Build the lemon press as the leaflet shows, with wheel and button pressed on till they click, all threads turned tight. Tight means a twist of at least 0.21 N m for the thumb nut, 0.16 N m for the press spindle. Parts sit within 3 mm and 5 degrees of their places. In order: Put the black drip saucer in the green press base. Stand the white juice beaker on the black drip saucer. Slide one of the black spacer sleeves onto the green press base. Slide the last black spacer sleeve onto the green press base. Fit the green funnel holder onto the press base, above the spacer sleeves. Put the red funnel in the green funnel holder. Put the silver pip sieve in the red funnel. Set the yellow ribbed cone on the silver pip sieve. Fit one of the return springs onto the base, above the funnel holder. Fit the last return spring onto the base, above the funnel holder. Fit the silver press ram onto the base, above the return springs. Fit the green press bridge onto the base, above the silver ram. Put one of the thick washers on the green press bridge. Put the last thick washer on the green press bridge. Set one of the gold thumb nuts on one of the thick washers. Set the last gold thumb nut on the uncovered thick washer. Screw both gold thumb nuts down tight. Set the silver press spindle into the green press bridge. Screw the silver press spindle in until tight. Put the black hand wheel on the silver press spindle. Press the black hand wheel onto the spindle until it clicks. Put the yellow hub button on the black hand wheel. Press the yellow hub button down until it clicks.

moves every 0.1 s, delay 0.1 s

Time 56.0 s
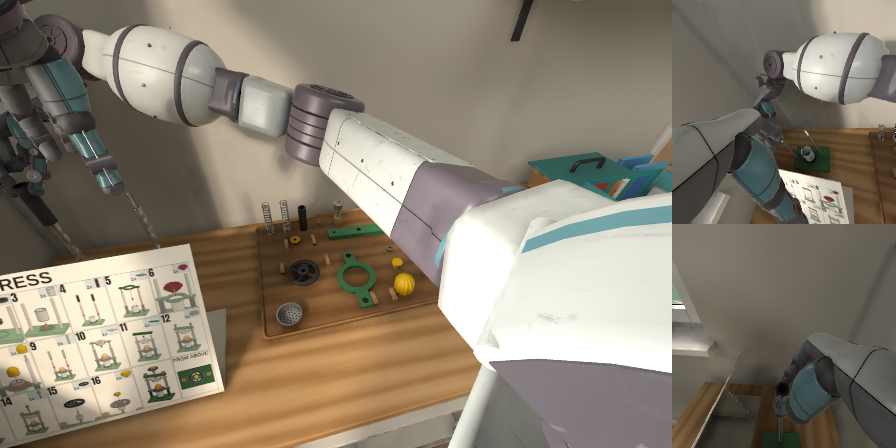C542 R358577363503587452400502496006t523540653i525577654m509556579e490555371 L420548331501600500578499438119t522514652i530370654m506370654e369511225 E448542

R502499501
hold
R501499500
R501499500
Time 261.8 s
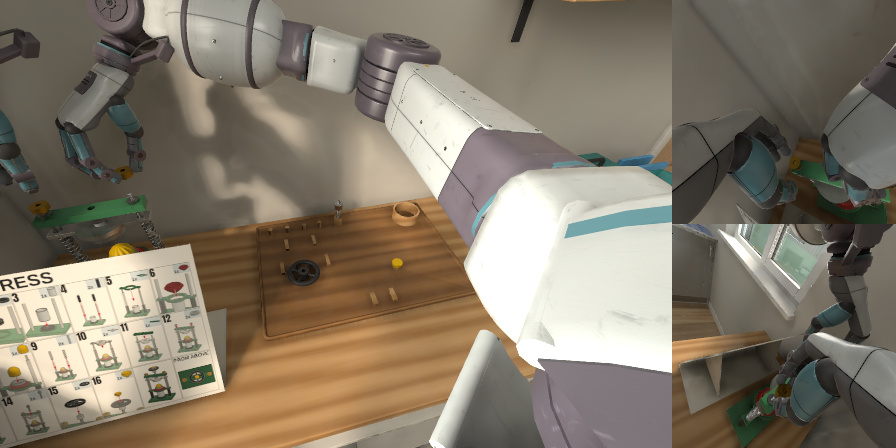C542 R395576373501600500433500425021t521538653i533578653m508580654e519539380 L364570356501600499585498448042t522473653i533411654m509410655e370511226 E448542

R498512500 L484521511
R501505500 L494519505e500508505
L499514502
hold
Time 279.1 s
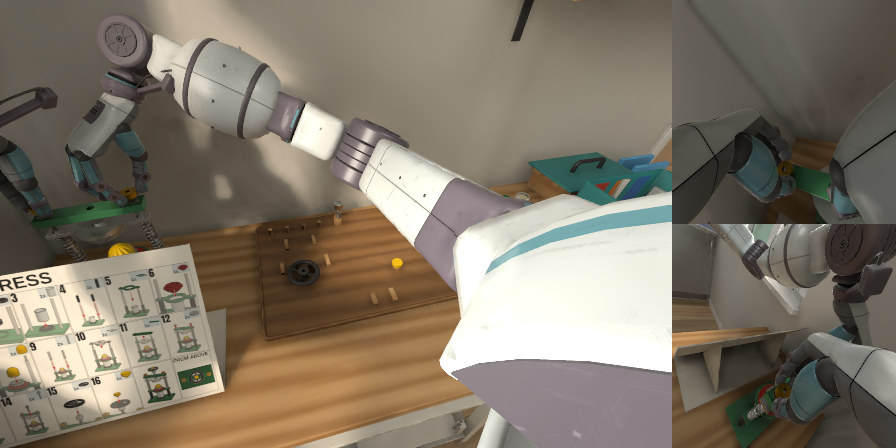C542 R394586372499600500434500425023t522537654i534579655m509581655e510571375 L358587360501600500586499448024t521465654i533420654m509422654e378577239 E448542

Rt501511496i499493497m500492498 Li500504500m501500500
R500500500500512500500t501510497 L500500501500513500500t500493499i500501500m500502499
R500500500500531500500t501512497e529501506 L501500501500532500500t501484496i499505498m500506497e489502480
R501499499500543500500t501516496i499492498m500492498 L501500500500543500500t502477493i499508497m499510496
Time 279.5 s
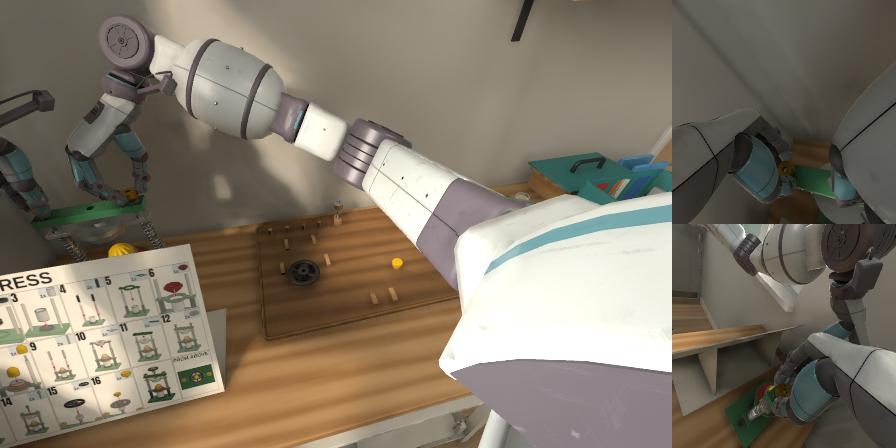C542 R394586372500600500425500434020t522538653i534577654m509579654e512571375 L358587360500600499577499437021t521465654i533423654m509424654e377577238 E448542

R501499499500545500500t501518494i499491497m500491497 L500500500501545500500t502475492i499508497m499511495
R500500499500544501500t502520494i498490497m499490496e523504503 L500500500501544499500t502477493
R500500499500544501500t503521493i498489496m499488495 L500499501500544499500
R500499499500544501500 L500499501500544499500t501478493e497486504
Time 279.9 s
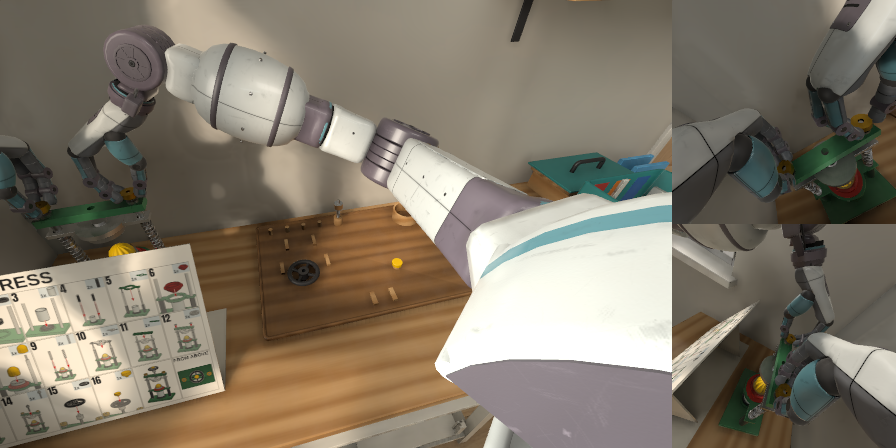C542 R394586372501600500400501495019t521539653i534576654m509580654e524572378 L358587360499600499522499402018t522463653i534424654m508424654e373577231 E448542

R500499499500544500500 L501500501500544498500e498476508
R500499499501545500500i498490497 L501500501500545498500e500467515
R499499499501545500500t502517495i498492498m500490497 L500499501500545499500t501482495i499506498m500508497
R500499499501543500500t501507498i499497499m500496499 L501499500500543499500t500493498i500502499m500503499
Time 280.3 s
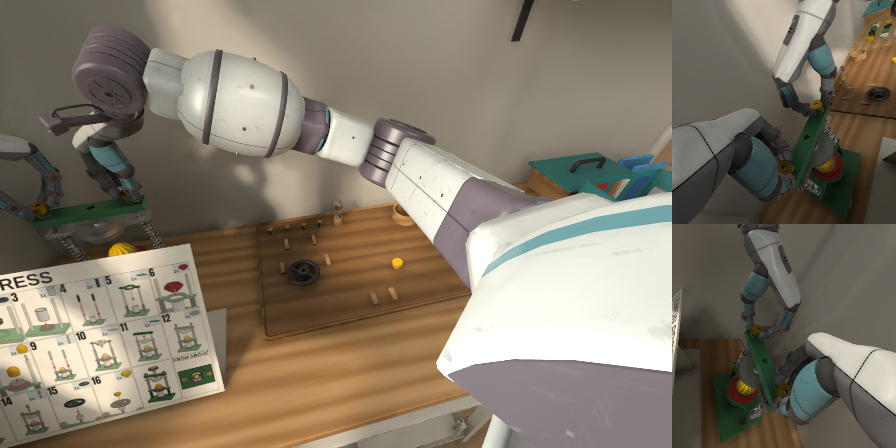C542 R394586372500600500418500558019t521539653i534577654m509580654e523571378 L358587360499600499457499410018t522463653i534424654m508424654e373567235 E448542

R499500500501541500500t500499500i500500499m499500500 L501499501500540499500t499500500i500501500m500499500
R500500499501533499500m500500499 L501499501500532499500t500501500i500499500
R501499499501504499500i500501500m500501500 L501499500499504500500m500499500e503492505
R501499500501475499500t500499500 L501500500499475501500t499500500i500499500m500499500e481516471
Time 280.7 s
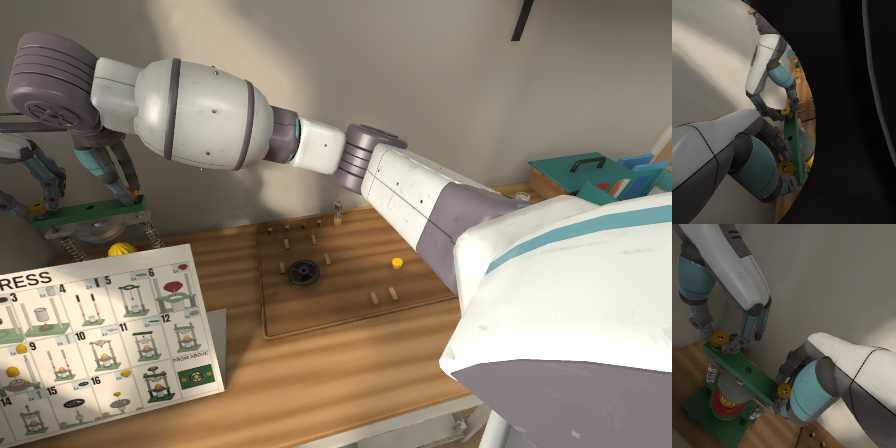C542 R393586371500600500456500590022t521537653i534578654m509582654e511573374 L358587360500600500419501442022t523466653i534422654m508423654e381556251 E448542

R502499499500462500500t500498500i500502500m500502500 L501500499500462500500t499501499i500497500m500497500
R502499500499458500500t499494500i500507500m500505500 L501500499500458500500t499504499i500493500m500493500
R502500502499457500500i500507500m500505500e529492507 L501501500500457500500t500505499i500493500m500493500e488528468
R501501502499456501500m500504500 L501501501501457500500t500503500i500496500e500538482
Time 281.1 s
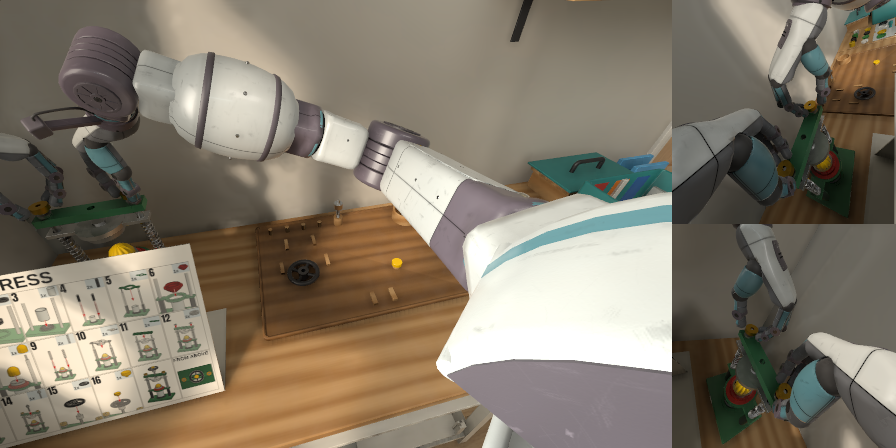C542 R394586372501600501415501553031t521533653i534583654m509585654e520572377 L358587360499600498462498407030t522468653i534417654m508418654e373564237 E448542

R501500502499456501500i500501500m500501500 L500501501502456500500t500500501i500499501e505537490
R501500502499456501500m500499500 L499500500501455500500
R500500502499456501500m500498500 L498499500500456500500m501499500
R500500501499456500500t500501500m500499500 L499499500500456501500t500498500i500501500m501500500
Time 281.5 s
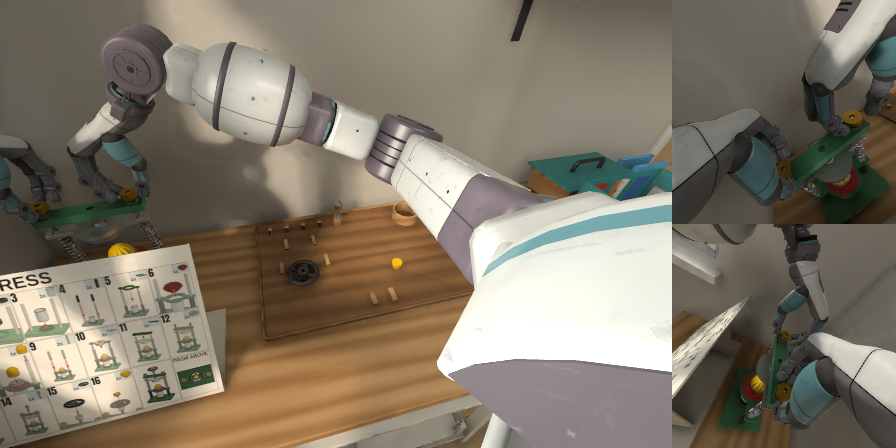C542 R394586372500600502401501490035t521531653i534586654m509587655e526570378 L358587360501600499527499404034t522470653i534415655m508415654e373576231 E448542

R500501501499455500500t500505500i500496500m500496500 L500501500500455501500t500495500i500505500m500504501
R499500502499454500500m500495500 L499501500500453501500t500494500i500506500
R498500502499463500500t500504500i500496500m500495500 L500500501500463501500t500495500i500506500m500505500
R499499500499481499500t500503500i500495500m500495500 L500499501500481502500t500500499i500506500m500506500
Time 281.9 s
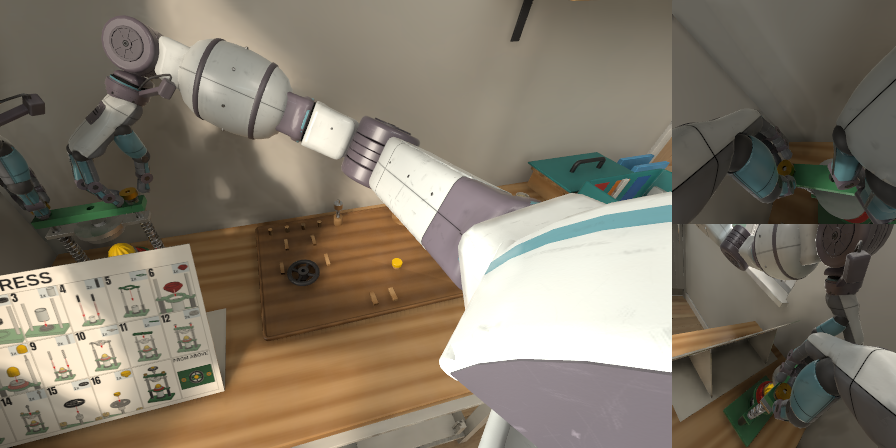C542 R394586372499600501428500431027t521535653i534582654m509582655e515571376 L358587360501600500580499440026t521466654i534420655m509418655e376577236 E448542

R500500499t500503500m500495500 Lt501500500i500506500m500506500
Rt500504500i499500500m500499500 Li500506500m500506500
Rt501503499i499498499m500498499 L500500500499500500500i499501500m500506500
Rt502512496i499494498m500494497 Lt500497499i499503499m500501499
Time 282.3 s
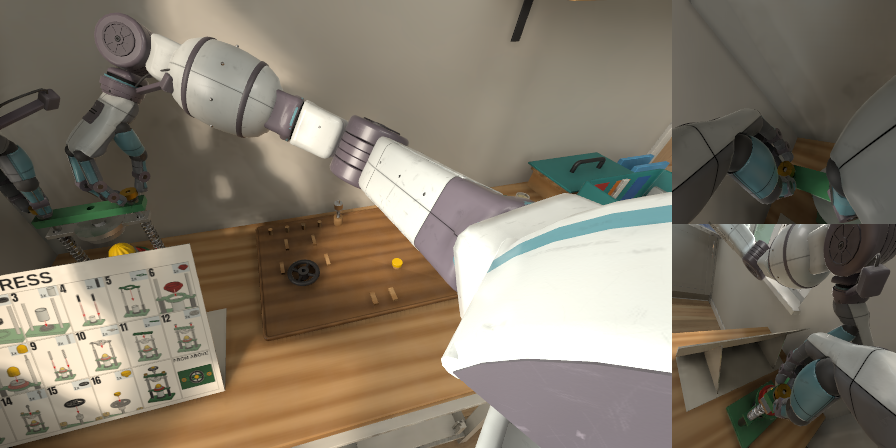C542 R394586372500600500435500424023t521537653i534580655m509579655e510570375 L358587360500600500586500448022t521467654i535424656m509425655e378577239 E448542

Rt502520494i499489497m500490496 L501500500t501488497i499507497m500504497
R501499500500511500500t503522493i499489497m500489495e513500503 L501500500500511500500t502479495i498511497m499508496
R501499499500530500500t502518495i499491498m499490497 L502500500500530500500t502481495
R501500499501542500500t502516495i498493498m499492497 L502499499500542500500m500507497
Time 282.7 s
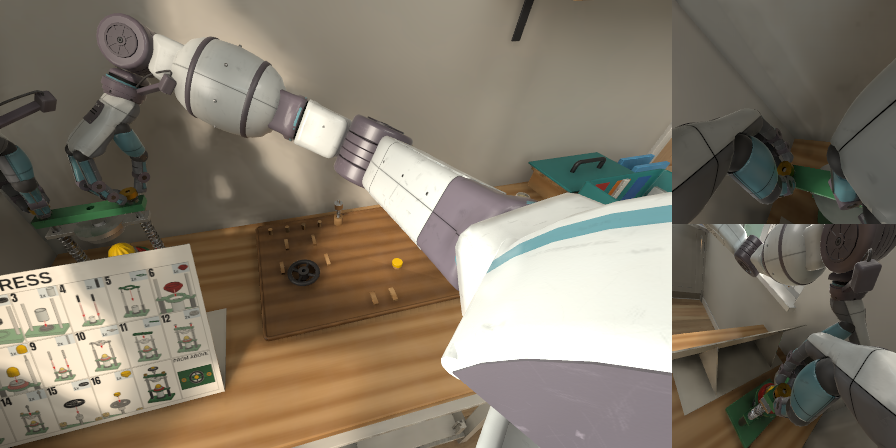C542 R394586372501600500426501433019t521539653i534578654m509578654e512570375 L358587360500600499578500438019t521465653i534426655m508426654e378577238 E448542

R501500498500545501500t502518495i498492498m499491497e535497507 L501499499500545499500t502480494i498511496m500509496
R501500498500544501500t502521494i498490497m500490496e524506502 L501500500500544499500t502479493i498513495m500510495
R500499498500544501500t502521493e509519496 L501500500501544499500t502477493i498514495m500511495
R500500498500545501500 L501499499501545498500e498489503
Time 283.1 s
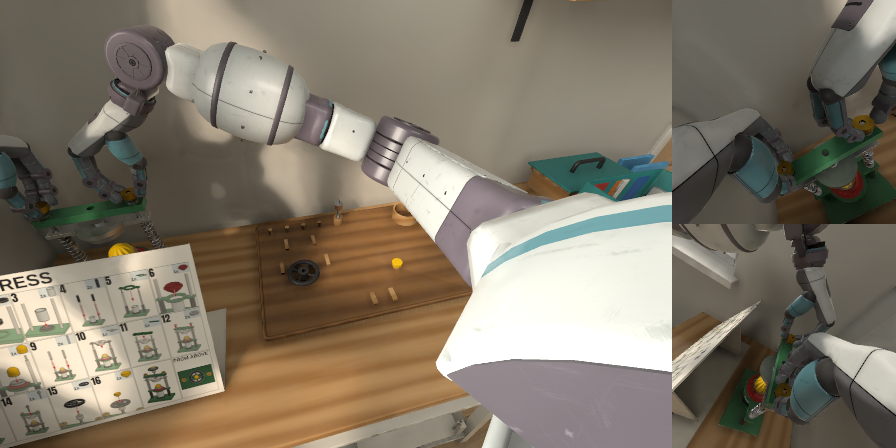C542 R394586372501600500400501493019t521539653i534578654m508578654e525571378 L358587360499600499524499403018t522464653i534426655m508426654e373577232 E448542

R500500498501546500500 L501499499500546498500e497477509
R499499499501546500500 L501500500500546499500t501477493e498465515
R499499499501545500500t502516495i499492497m500491496 L501499499500544500500t501481495i498510497m499508497
R499499499501543500500t501506498i499497499m500497499 L501499499500542500500t500493499i499504499m500503499
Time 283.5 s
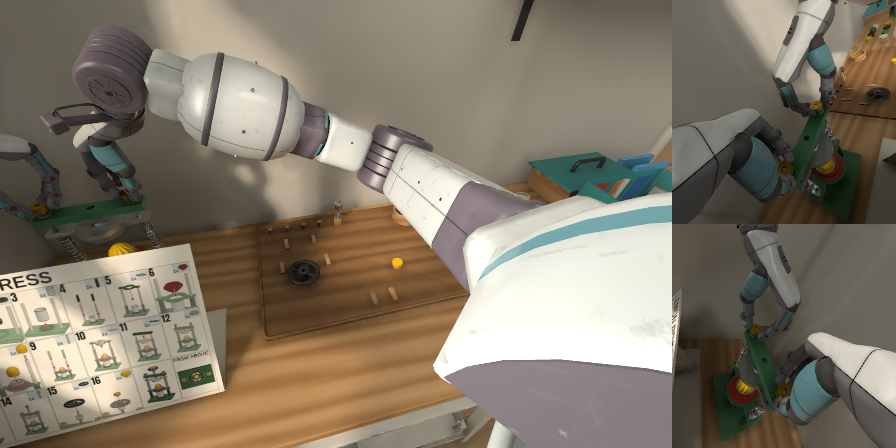C542 R394586372500600499414500550019t521539653i534578654m508578654e522574377 L358587360500600499464499407018t522465653i535426655m509426654e373567235 E448542

R499499499501540499500t500500499i500501500m500501500 L501499500499539499500t500501500i500499500m501500500
R499499499501533499500t500499500 L501499500499532500500m500499500
R500499499501506499500i500501500 L501500500499506500500i500499500
R501499499501477499500t501500500m500501500 L500500499499477501500t500500499i500499500m500499500e483516473
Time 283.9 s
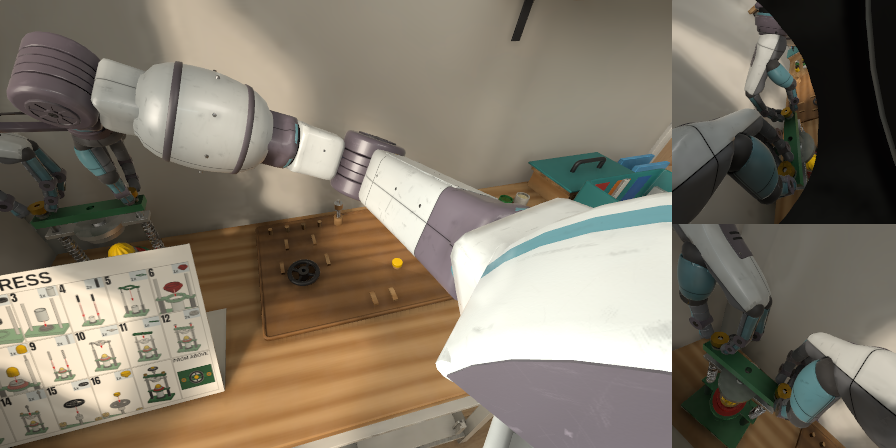C542 R393586371499600499456500590023t520537653i534579654m508580655e510575373 L359587360500600500419500442022t522468654i535425655m509425654e381556250 E448542

R501499499501463500500t500499500i500503500m500502500 L500500498499463501500t500501500i500497500m500497500
R501499499500459501500t500495500i500506500m500506500 L500499499500459500500t500505500i499492500m500492500
R502500501499457500500i500505500m500505499e529494507 L500501500501457500500t500506500i499489499m500490499e486528465
R502500503499456500500t500496500m501504499e524490507 L500501501501456500500t500503500i499493500m500492500e497537478
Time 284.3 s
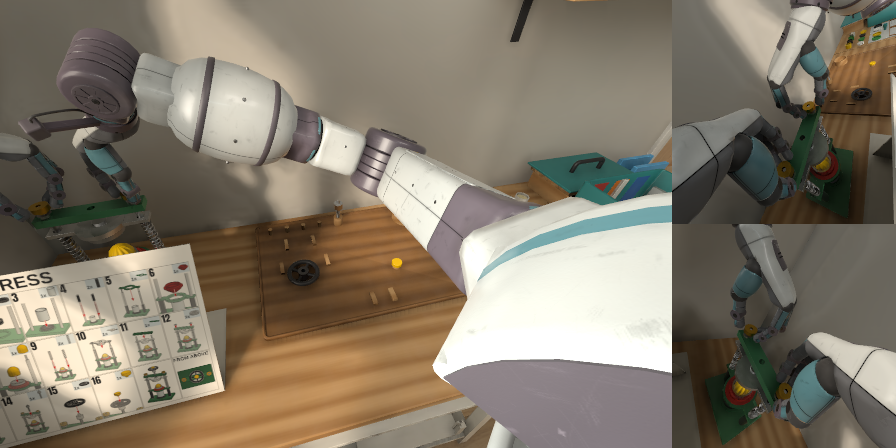C542 R394586371501600501416500554030t521534653i534584654m508585655e519575376 L358587360500600498460498408031t521471653i534419655m509419654e373564238 E448542

R501499503499456501500m501501500 L500500500501455500500t500499500m500497500e505537489
R501501502499456501500m500499500 L499500500501455501500
R500499502499456501500 L498499500501456501500t500497500i500501500
R499501501498456500500m500500501 L499500500501456501500i500502499
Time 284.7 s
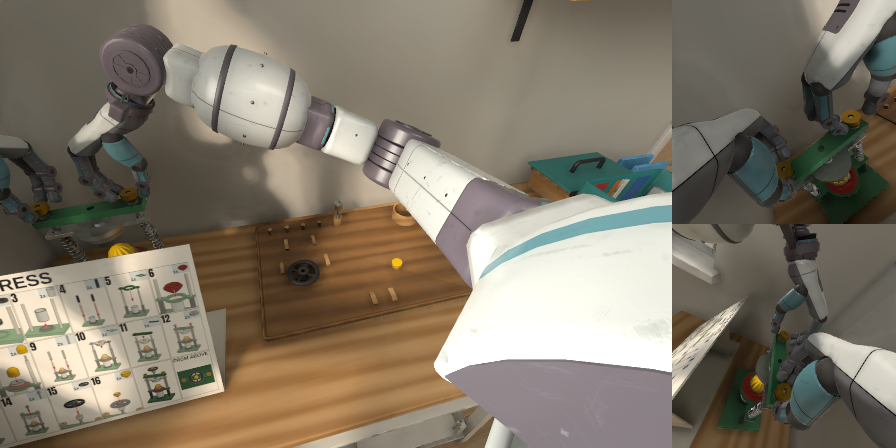C542 R394586372501600502400501491034t521531653i534586654m509586654e525572377 L358587360501600499525499403037t521471653i534414655m509414654e373577231 E448542

R499500502499456500500t501503500i499497500m500497500 L499500500500455501500t500495500i500506499m500504500
R499500502499454500500i499496500m500495500 L499500501499453501500t500495500
R499500502499461500500t500503501i500496500m500495500 L500499501500461502500t500495500i500504500m500504500
R499500501499479500500t500502501i500496500m500495500 L501499501500480502500t500496500i500504500m500504500
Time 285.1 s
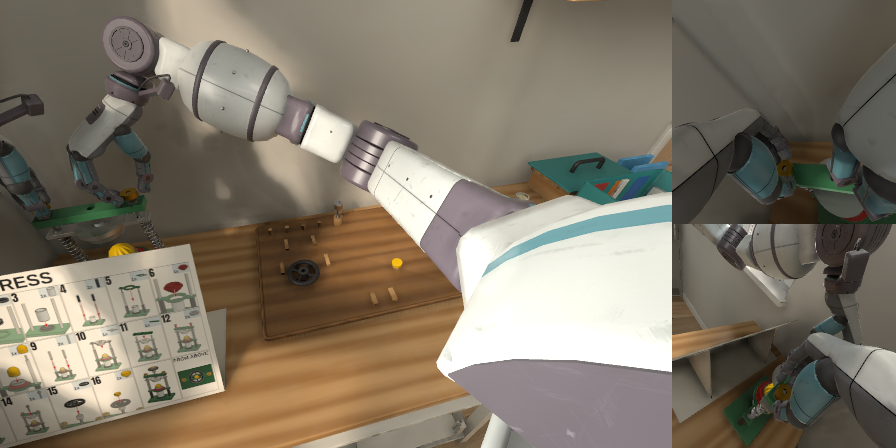C542 R394586372500600501427500432028t521534653i533582654m509582654e515572376 L358587360502600500580499439027t521466653i534419654m509417654e376578236 E448542

Rt500503500i500496500m501500500 Lt500501500m500504500
Rt500505500i500496500m500501500 L499499499i500504500m500504500
Rt500505500i500495500m500501500 Li500504500m500504500
Rt500500499i500501500m500499500 L500500500i500499500m500505500
